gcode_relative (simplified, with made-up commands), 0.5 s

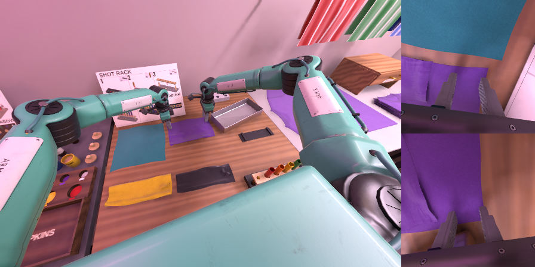R 684 -263 843, -1 7 -100, 100 -9 -1, 35. L 699 -43 845, 0 -7 -100, 100 -8 0, 35. Base. Camera 129 -28 1417, 60 -22 -77, -35 -94 0

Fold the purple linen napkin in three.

T1 G91 G1 X0.2 Y-0.9 Z-10.8
T2 G91 G1 X0.7 Y0.0 Z-11.6 A-0.1 B0.4 C0.0 S35.1
